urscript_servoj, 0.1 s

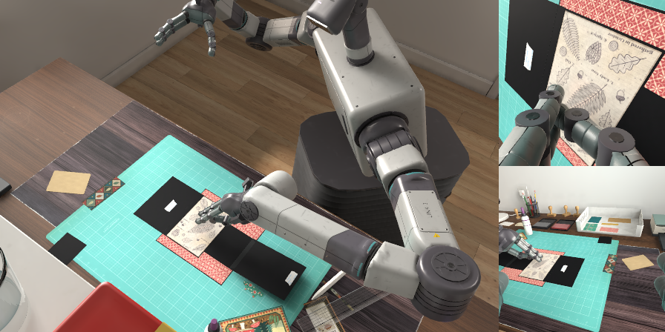R joints 51 47 2 120 -80 69 -114, 578 -165 273, 44 85 -28, 89 -46 0, 126, tips 0 -75 146, 12 74 147, -12 74 147. L joints -5 101 25 132 -102 47 -151, 559 239 36, 54 -27 -80, -72 35 -60, 0, tips 0 -20 140, 12 -25 158, -12 -25 158. Torso joints 68. Camera 659 868 1029, -18 -61 -77, -98 18 8
servoj([0.8900, 0.8148, 0.0342, 2.0924, -1.4015, 1.2078, -1.9817]) # right
rq_move(0) # right
set_thumb([0.000, -0.075, 0.146]) # right
set_index([0.012, 0.074, 0.147]) # right
set_middle([-0.012, 0.074, 0.147]) # right
servoj([-0.0816, 1.7676, 0.4309, 2.3093, -1.7847, 0.8130, -2.6348]) # left
rq_move(255) # left
set_thumb([0.000, -0.020, 0.140]) # left
set_index([0.012, -0.025, 0.158]) # left
set_middle([-0.012, -0.025, 0.158]) # left
set_torso([0.068])

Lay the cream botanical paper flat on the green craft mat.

servoj([-0.0833, 1.7740, 0.4239, 2.3035, -1.7765, 0.8039, -2.6481]) # left
set_thumb([0.000, -0.034, 0.127]) # left
set_index([0.012, -0.020, 0.158]) # left
set_middle([-0.012, -0.020, 0.158]) # left
